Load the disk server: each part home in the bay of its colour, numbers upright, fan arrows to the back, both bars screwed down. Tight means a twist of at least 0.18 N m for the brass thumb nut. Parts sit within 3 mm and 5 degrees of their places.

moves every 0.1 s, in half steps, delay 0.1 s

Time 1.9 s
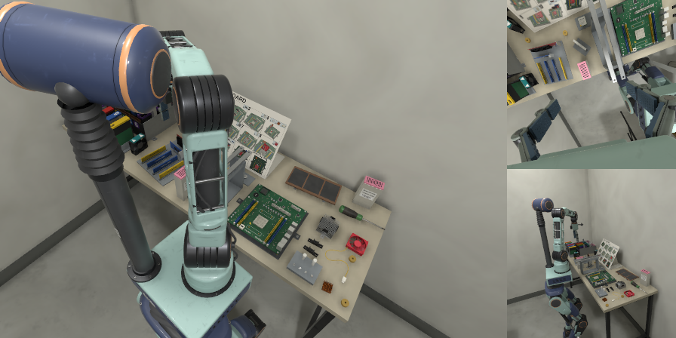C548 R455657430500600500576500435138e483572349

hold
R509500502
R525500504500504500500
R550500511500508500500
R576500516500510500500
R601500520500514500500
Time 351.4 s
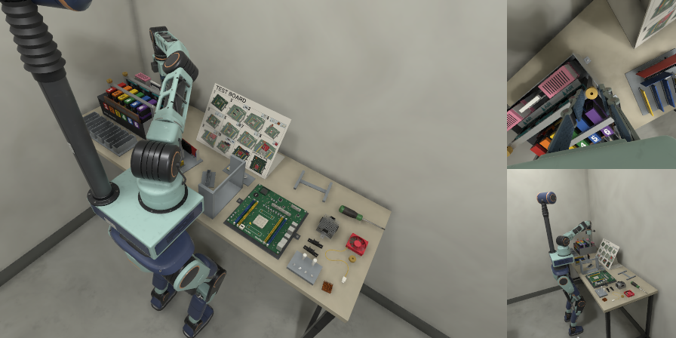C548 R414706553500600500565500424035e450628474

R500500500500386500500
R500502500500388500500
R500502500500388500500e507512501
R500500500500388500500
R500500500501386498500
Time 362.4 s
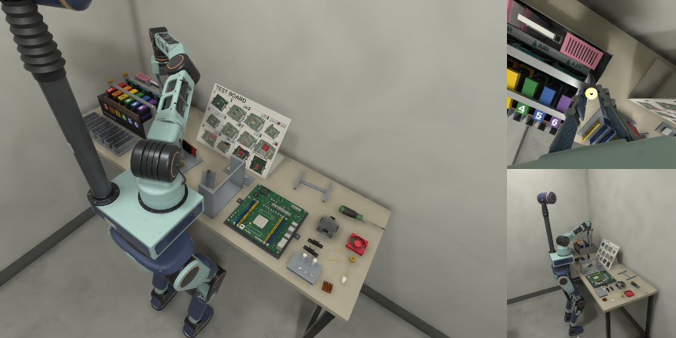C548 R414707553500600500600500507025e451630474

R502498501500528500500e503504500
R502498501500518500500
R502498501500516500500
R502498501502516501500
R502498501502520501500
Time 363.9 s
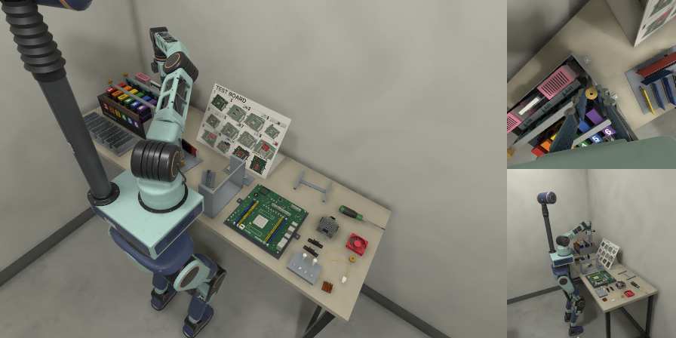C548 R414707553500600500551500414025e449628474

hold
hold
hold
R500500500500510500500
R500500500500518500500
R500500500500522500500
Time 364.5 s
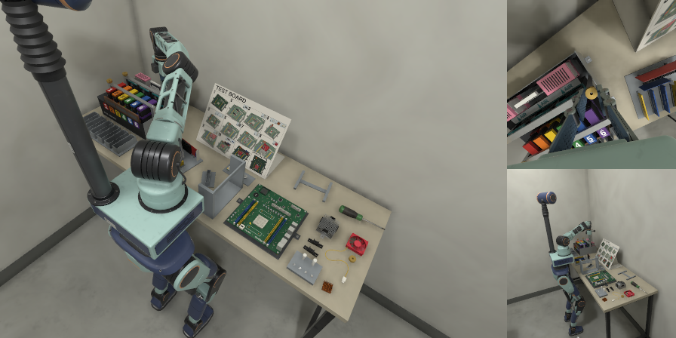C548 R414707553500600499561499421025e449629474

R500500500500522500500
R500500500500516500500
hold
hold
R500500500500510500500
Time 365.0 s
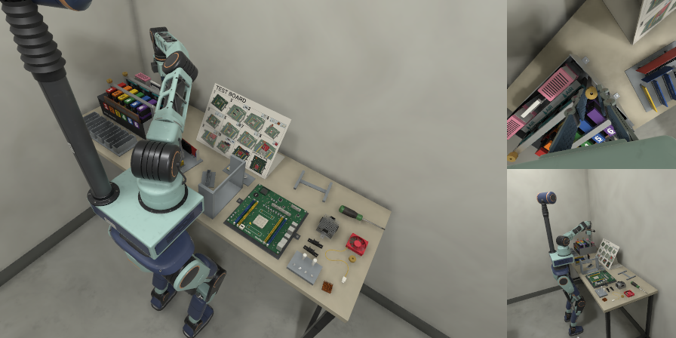C548 R414707553500600499549500413024e449628474

R500500500500520500500
hold
R500498500500506500500
hold
hold
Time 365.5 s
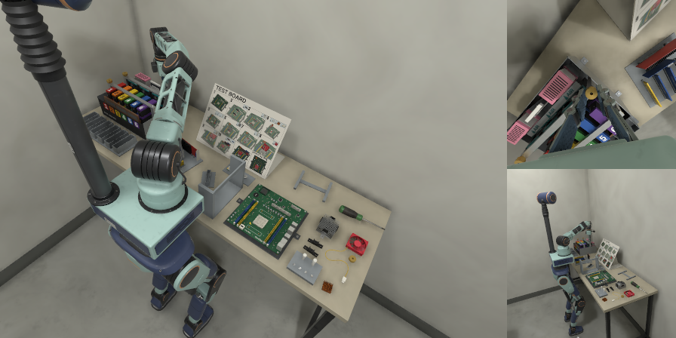C548 R414707553500600499542500409024e449628473

hold
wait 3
R500496500500510500500
R500496500500518500500
R500496500500514500500
hold
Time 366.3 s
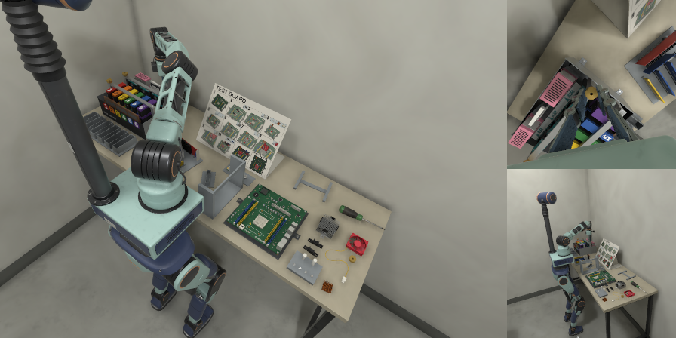C548 R414707553500600499534499406024e449628473

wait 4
R498494499
hold
R498494499500502500500
hold
hold
R498494499500512500500
R498494499500520500500
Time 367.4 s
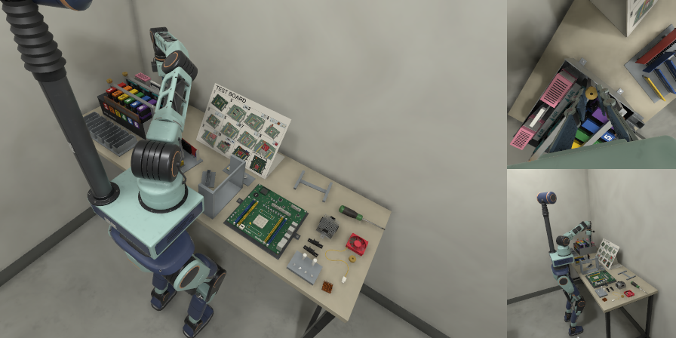C548 R414707553500600499532499405024e449628473

R500494500500514500500
hold
hold
R500494500500502500511
hold
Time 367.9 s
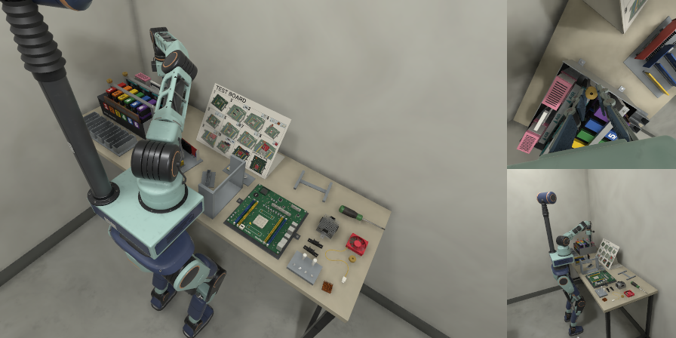C548 R414707553500600499525499403024e449627473

hold
hold
hold
hold
hold
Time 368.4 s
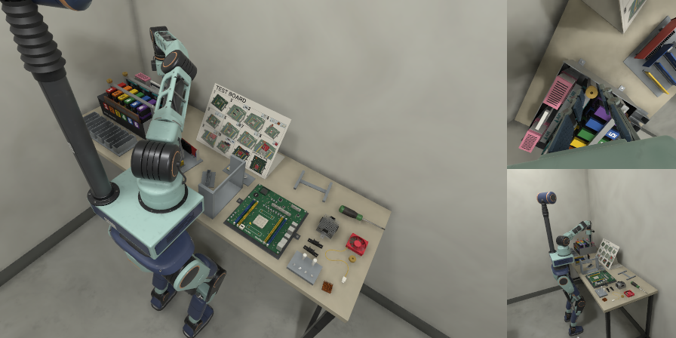C548 R414706553500600499525499403035e448627473

hold
hold
R500502500
R501504498
hold
R500500500
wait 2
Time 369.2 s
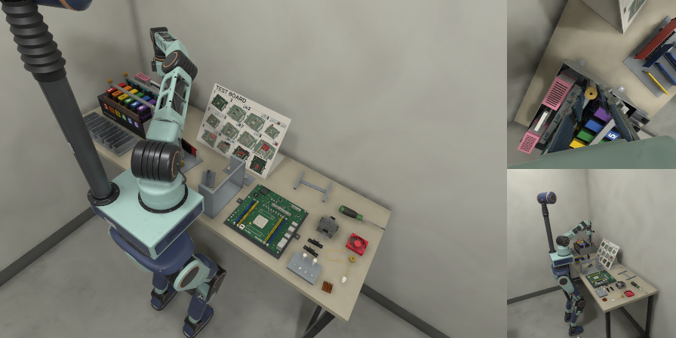C548 R414707553500600499525499403035e449627473

R500498500
R500494500500500500481
hold
hold
hold
hold
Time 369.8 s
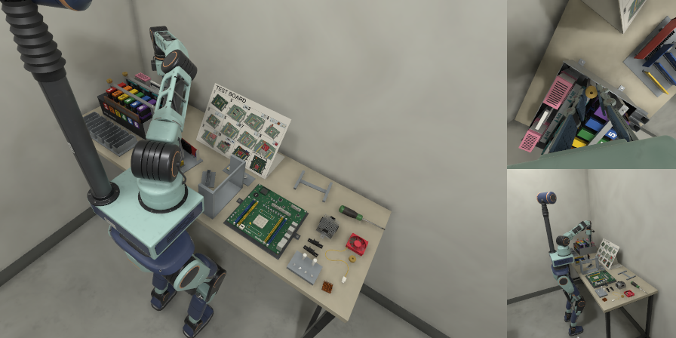C548 R414706553500600499525499403025e449627473

hold
R500500500500504500500
R500500500500514500500
R500500500500524500500
R501500498500520500500
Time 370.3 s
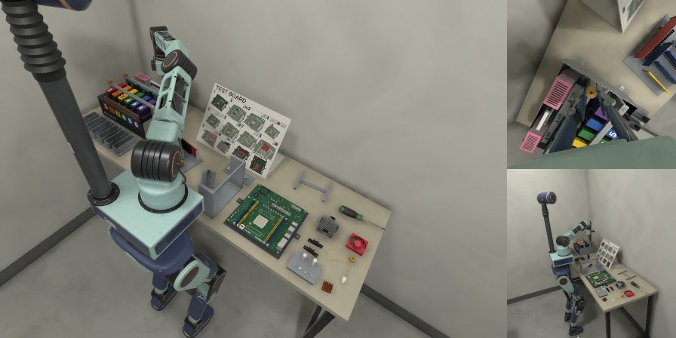C548 R414706553500600499521500402024e448627473

hold
hold
R500500500500504500511
hold
hold
hold
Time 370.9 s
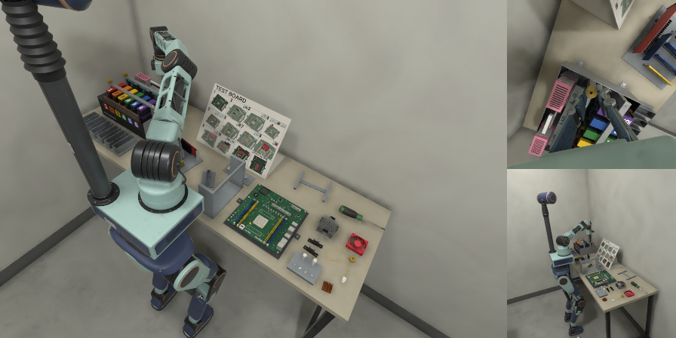C548 R414706553499600500513500401024e449626473

hold
hold
R500500500
hold
hold
R500484500
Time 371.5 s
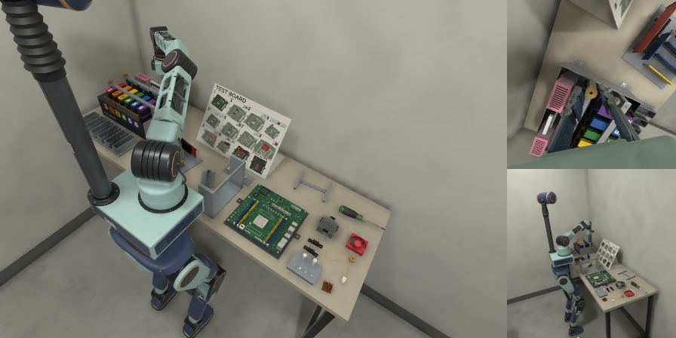C548 R414706553500600500512500401035e449626473

R501470498
R505466494
R515472487
R539482467e561460484
R562490444e593444469
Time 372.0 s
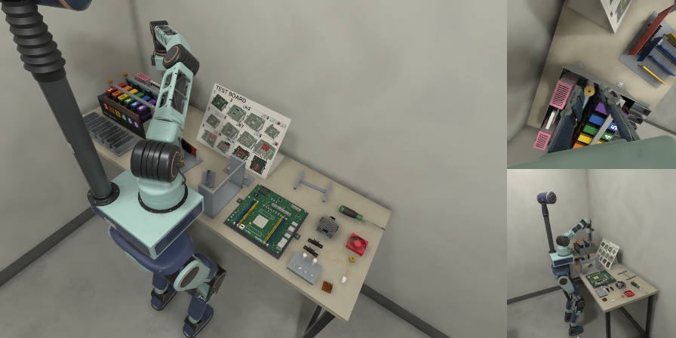C548 R416699551500600500512500401035e451621472

R582496427e603436456
R590498418e601436442
R592500415e593440436
R593500413e581446432
R594500416e571454429
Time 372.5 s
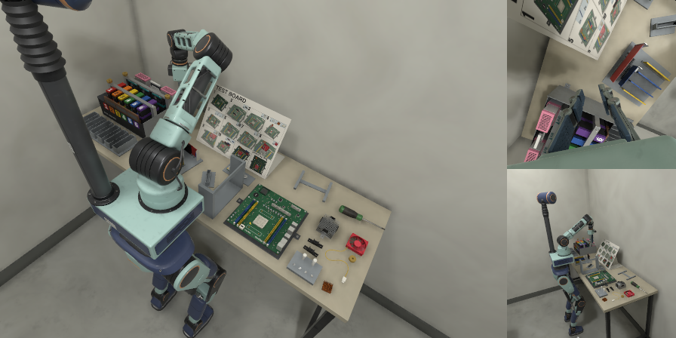C548 R440698530500600501512501401036e478604458

R588500419e564460428
R577498431e549468437
R560500446e537478450
R538500464
R524500478
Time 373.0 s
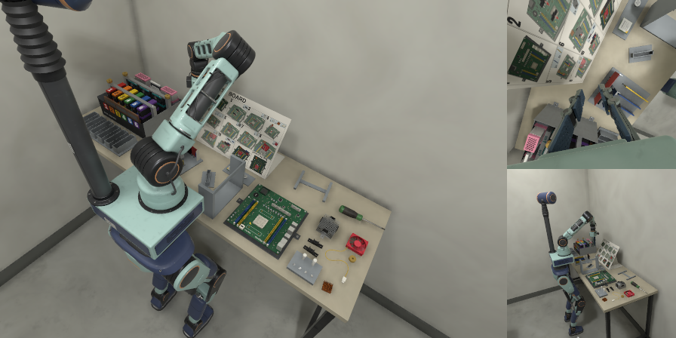C548 R460698511500600500512500401035e494593439

R510500490
R504500498
hold
hold
hold
B500495500
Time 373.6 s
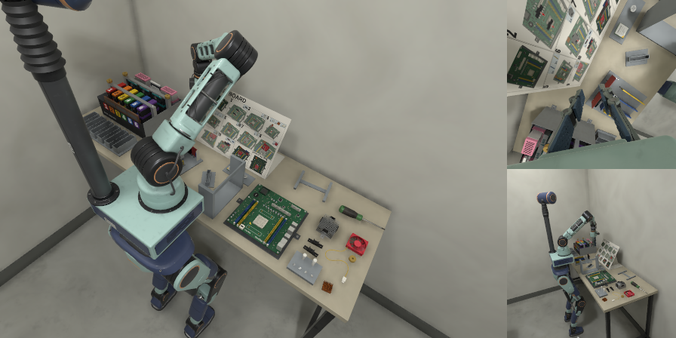C548 R462698509500600500512500401035e495592436

B500487500
B500479500
B500475500
B500476500
B501482500
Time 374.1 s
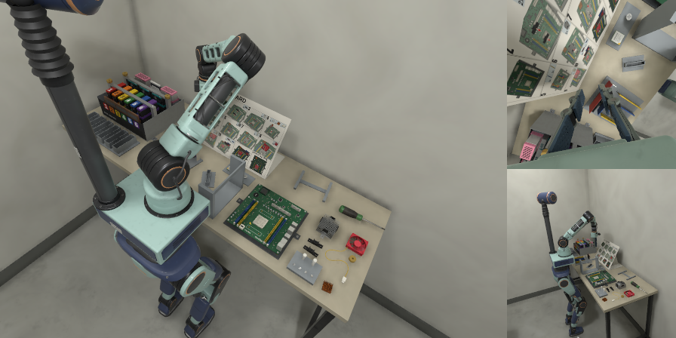C548 R469698505500600500512500401035e502592432

B501491500
hold
hold
hold
hold
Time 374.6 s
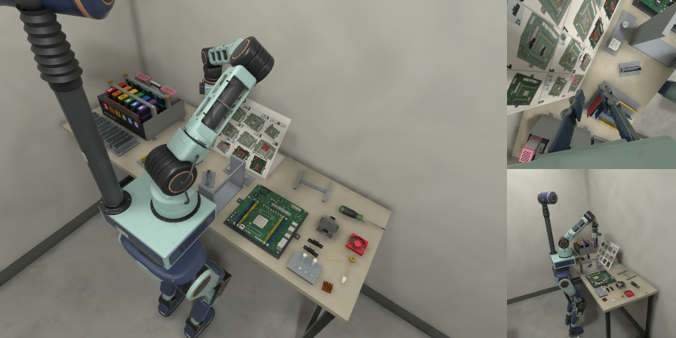C548 R473698502500600500512500401035e506592429

hold
R510500490500498500506
R524500478
R544500460500494500500
R559500444500490500500e533484442
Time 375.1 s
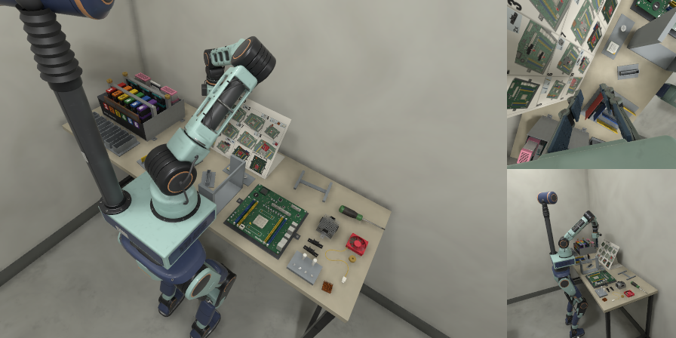C548 R477698499500600500514500401042e507591427

R574500431500488500500e538484426
R587500421500486500500e537482414
R588500419499484502500e533484412
R588500419499484502500e529490414
R591502416498482499500e526494411
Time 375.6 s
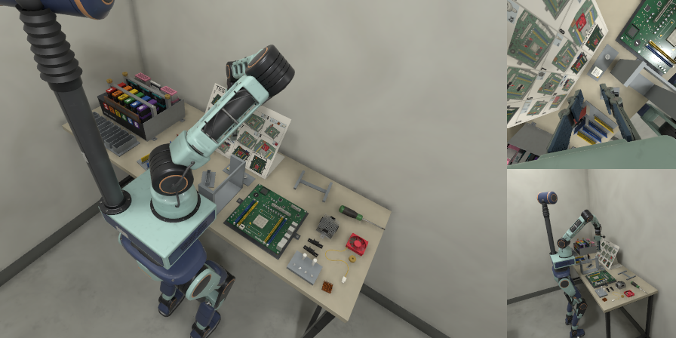C548 R499698479499600500527500404041e516586406

R590500418498482499500e522498413
R590502421498480499500e518502415
R591504419498480499500e517506417
R591504416498480499500e514510417
R591504416498478499500e510514419
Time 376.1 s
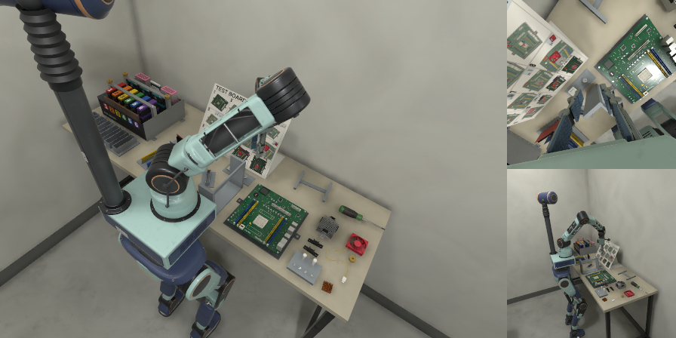C548 R524699456500600500544500410041e522586382

R588506419500478500500e508518425
R588506419500478500500e508522428
R590508418498478499500e506524434
R591508416498478499500e504528437
R591510419498478499500e504530442
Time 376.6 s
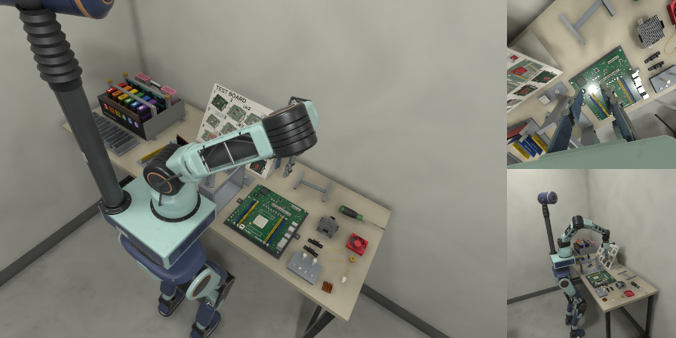C548 R549701433499600500562501421041e525592360

R590512418498478499500e505534445
R590514418500478497500e507536449
R590514418500478497500e507538455
R591516416498478499500e508540463
R588520419498478499500e509542469
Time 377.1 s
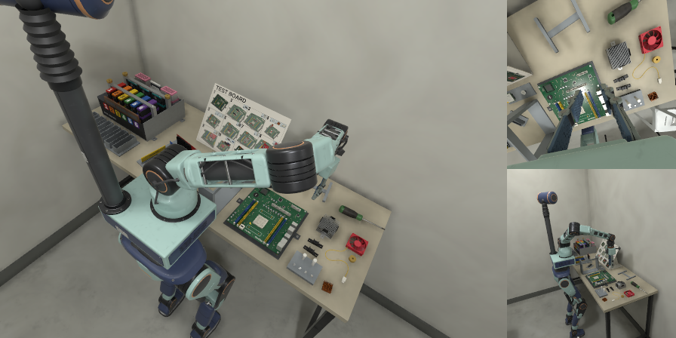C548 R573704411499600500577501436041e527602345

R588522419500478497500e513544474
R588524419500480497500e514548478
R588530419500482497500e518550486
R585534424498482499500e521554493
R582542427498482499500e524560501
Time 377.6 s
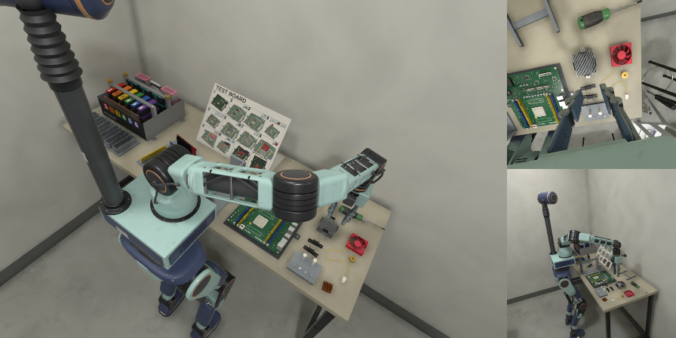C548 R598711389499600500587501451041e530615338

R582552427500482497500e525564507
R572562437500484497500e526566513
R559570447498488496500e525564517
R540572468498490496500e519558515
R521566486500492497500
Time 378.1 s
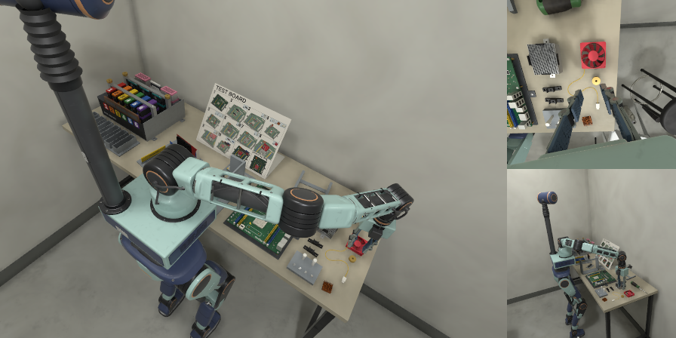C548 R617727371499600500593501465041e538634340

R508548496
R503530502
R500512503
hold
hold
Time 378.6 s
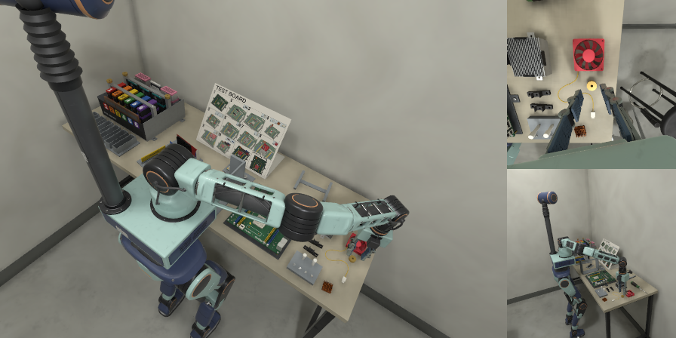C548 R619737370500600500594500467041e539641342

hold
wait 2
R502512501
R503526502
R503536502
R500536503
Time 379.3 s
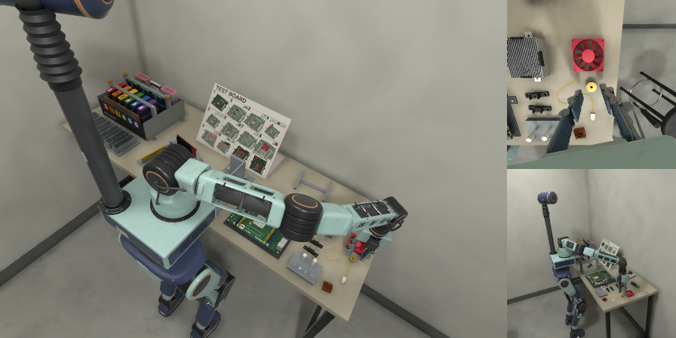C548 R619739370500600500594500467041e540643343

R502530501
R502522501
R500512500
hold
R500500500
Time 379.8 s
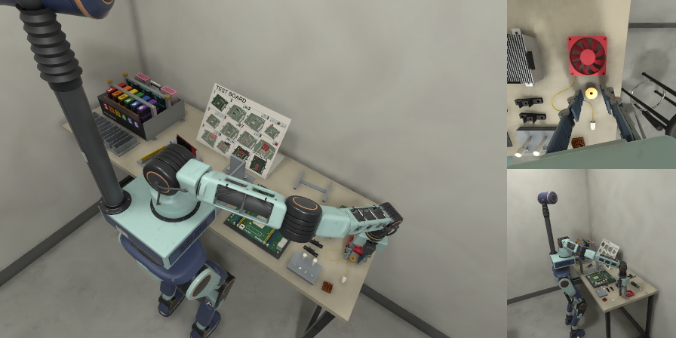C548 R619746371500600500594500467041e541647344

R500500500500500500475
hold
hold
hold
hold
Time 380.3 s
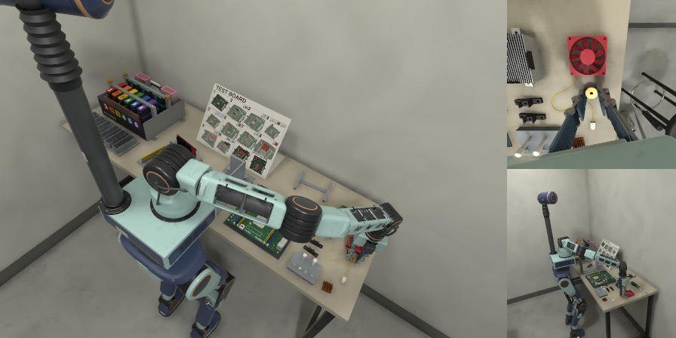C548 R619746371500600500594500467025e541647344

hold
hold
hold
R500484500
R500466500
R500436500e496466492
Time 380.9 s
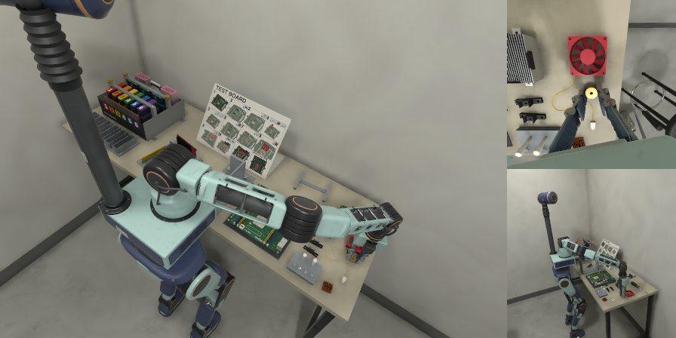C548 R619745371500600500594500467024e541646344

R499414502e493456489
R500392500500496500500e490446490
R496380502500492500500e488434493
R480386515499482502500e483434492
R464400530499472502500
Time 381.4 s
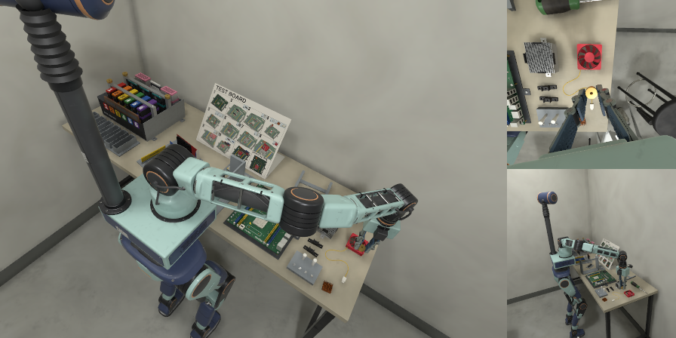C548 R619720371501600500595499470024e538632341

R440422547502466501500
R419440561502462501500e464440474
R407462570500460503500e467454477
R401478575500458503500e472462483
R401492575500456503500e479472488
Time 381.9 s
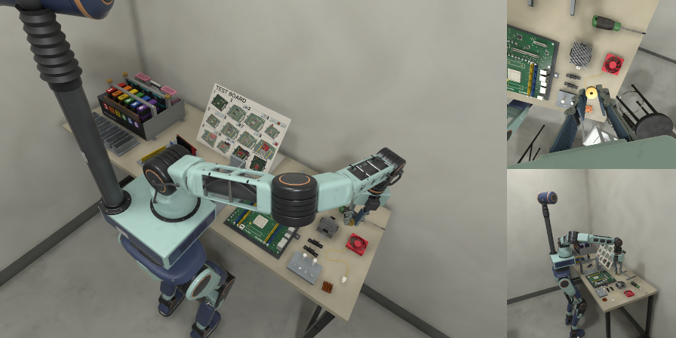C548 R601700384501600499600499502024e529615335

R401498575500454503500e485480493
R402500576502452504500e492484501
R401502578503450502500e496488505
R401502578502448501500e501492511
R400500576502446501500e506494518
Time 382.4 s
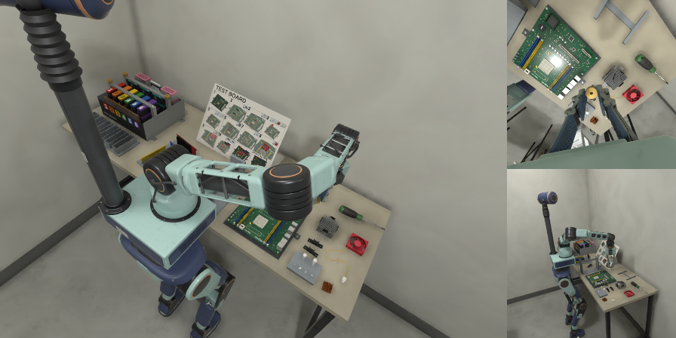C548 R573699405501600500589499545024e525608335

R398500578500446503500e513496525
R397500580500444503500e520498533
R401502578502444501500e522500540
R402502576502444501500e526502548
R400500576500440503500e528504558
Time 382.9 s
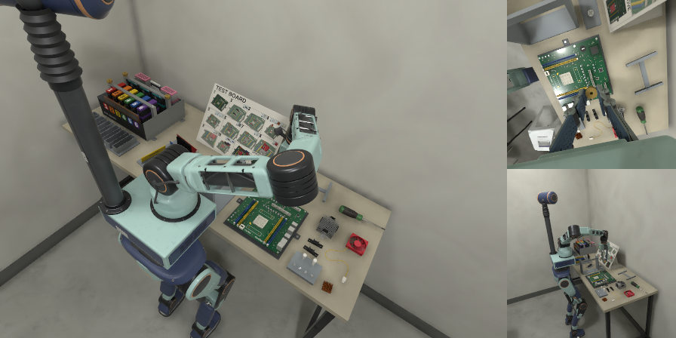C548 R546699425501600499555500584024e528606343

R400500576500442503500e530506569
R401500575502442501500e528506575
R400500576502440501500e526508587
R400500576500442503500e523510597
R401500575500442503500e517510605
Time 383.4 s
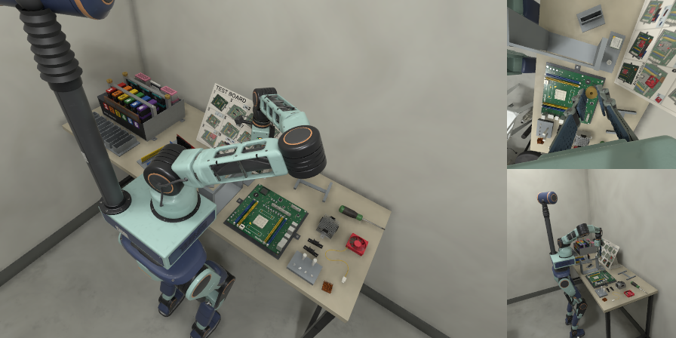C548 R518700446501600500500500600024e536607364

R398500575502440501500e509512611
R399500574502442501500e501514615
R402500573502444501500e491516615
R402500576502442501500e483520619
R401500575502444501500e472518617
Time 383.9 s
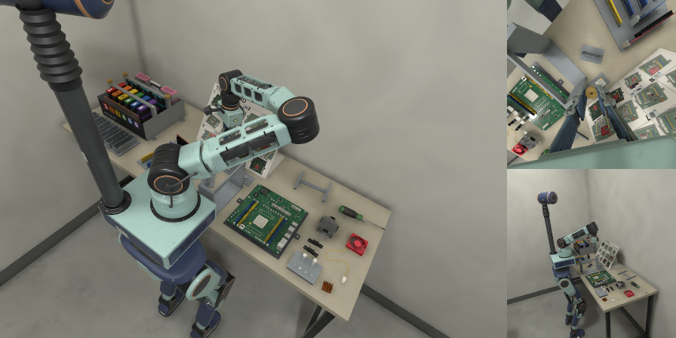C548 R490700467501600499447501585024e537610396

R400500576502444501500e462518617
R401500575502446501500e454522611
R402500573502446501500e446524605
R401500575502448501500e440526600
R402500573502450501500e432524594
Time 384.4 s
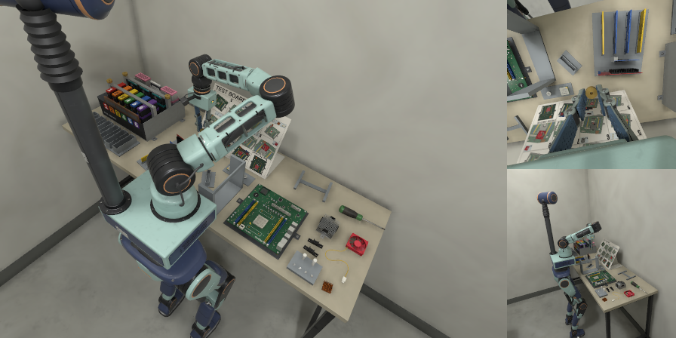C548 R463700487500600499411501545024e525616428

R400500576502450501500e423524589
R400500576503452500500e416526582
R401500575502454501500e409526574
R402500573503456502500e407524564
R404500574504458501500e399524558
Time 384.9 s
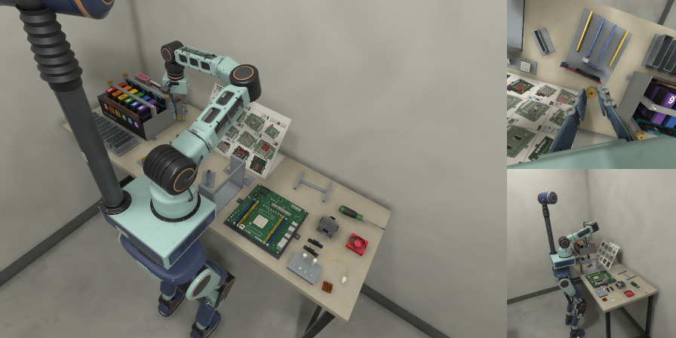C548 R435700508500600498400500500024e502623453

R402500576503460500500e389524551
R406500571503466500500e387524541
R413500566504470501500e386520533
R430500557503476502500e403522520
R450500545504482501500
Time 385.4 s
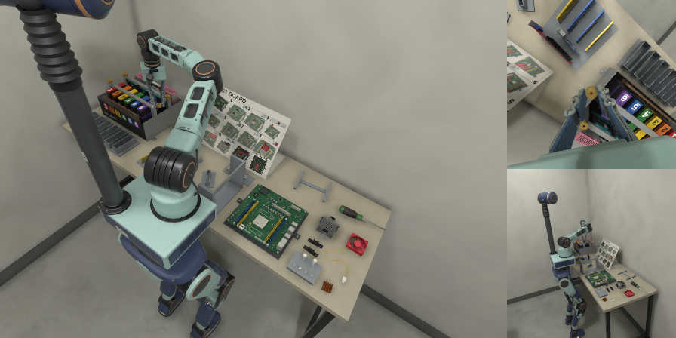C548 R408700527500600498407500464024e470630466

R472504526503490500500
R489508511
R501506506502500501500
hold
hold
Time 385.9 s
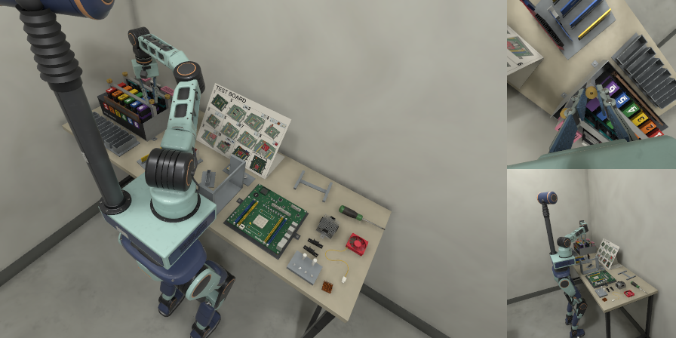C548 R400701534500600500410500456024e458633468

R500498500
hold
hold
R500500500
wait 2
R500504500
R502508501
R502510501
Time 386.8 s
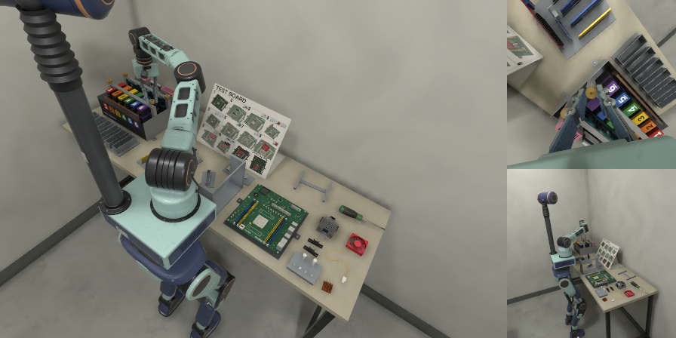C548 R401701534500600500410500456024e458633468

R502508501
R501508498
R501510498
R500510500
R500508500
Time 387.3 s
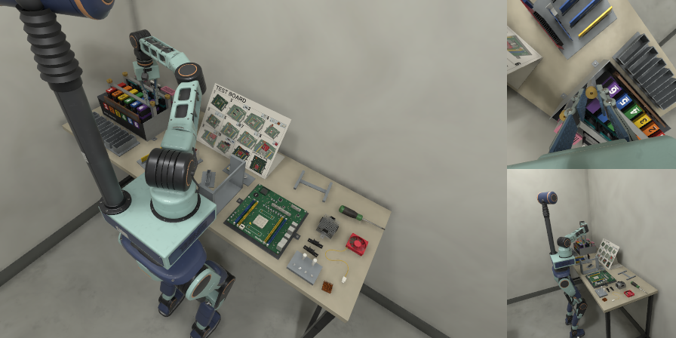C548 R401704534500600500410500456024e459634468

R500506500
hold
hold
R502502501500528500500
R502502501500560500500
